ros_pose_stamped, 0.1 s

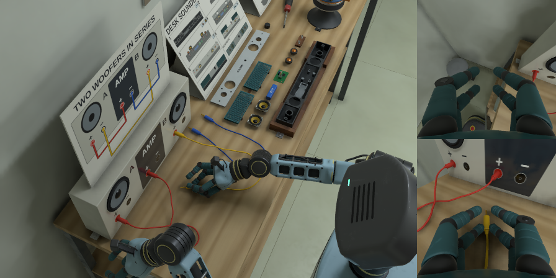R 547 -211 36, 76 48 -44, 53 -85 0, 14, tips 19 -15 131, 19 15 131, -19 12 131, -19 -12 131. L 533 153 197, 61 28 -74, 42 -91 0, 22, tips 19 19 131, 19 -20 131, -19 -19 131, -19 19 131. Base. Camera 142 387 1266, 29 -50 -81, -87 -49 -1
right_pose: {position: {x: 0.5468, y: -0.2107, z: 0.0355}, orientation: {x: -0.816, y: -0.233, z: -0.508, w: 0.146}}
right_gripper: {position: 0.0142}
right_thumb: {thumb_x: 0.0186, thumb_y: -0.0152, thumb_z: 0.1308}
right_index: {index_x: 0.0186, index_y: 0.0152, index_z: 0.1309}
right_middle: {middle_x: -0.0186, middle_y: 0.0118, middle_z: 0.1308}
right_ring: {ring_x: -0.0186, ring_y: -0.0116, ring_z: 0.1308}
left_pose: {position: {x: 0.5332, y: 0.1529, z: 0.1972}, orientation: {x: -0.911, y: -0.201, z: -0.350, w: 0.078}}
left_gripper: {position: 0.0223}
left_thumb: {thumb_x: 0.0186, thumb_y: 0.0190, thumb_z: 0.1311}
left_index: {index_x: 0.0186, index_y: -0.0195, index_z: 0.1308}
left_middle: {middle_x: -0.0186, middle_y: -0.0194, middle_z: 0.1306}
left_ring: {ring_x: -0.0186, ring_y: 0.0194, ring_z: 0.1310}
base: {forward: 0.0000, left: 0.0000, turn_left: 0.000}

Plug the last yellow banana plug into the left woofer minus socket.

right_pose: {position: {x: 0.5389, y: -0.1994, z: 0.0611}, orientation: {x: -0.831, y: -0.223, z: -0.492, w: 0.135}}
right_gripper: {position: 0.0146}
right_thumb: {thumb_x: 0.0186, thumb_y: -0.0154, thumb_z: 0.1308}
right_index: {index_x: 0.0186, index_y: 0.0156, index_z: 0.1310}
right_middle: {middle_x: -0.0186, middle_y: -0.0037, middle_z: 0.1238}
right_ring: {ring_x: -0.0186, ring_y: 0.0043, ring_z: 0.1237}
left_pose: {position: {x: 0.5330, y: 0.1530, z: 0.1973}, orientation: {x: -0.911, y: -0.201, z: -0.350, w: 0.078}}
left_gripper: {position: 0.0217}
left_thumb: {thumb_x: 0.0186, thumb_y: 0.0198, thumb_z: 0.1311}
left_index: {index_x: 0.0186, index_y: -0.0192, index_z: 0.1308}
left_middle: {middle_x: -0.0186, middle_y: -0.0197, middle_z: 0.1306}
left_ring: {ring_x: -0.0186, ring_y: 0.0196, ring_z: 0.1310}
base: {forward: 0.0001, left: 0.0000, turn_left: 0.000}
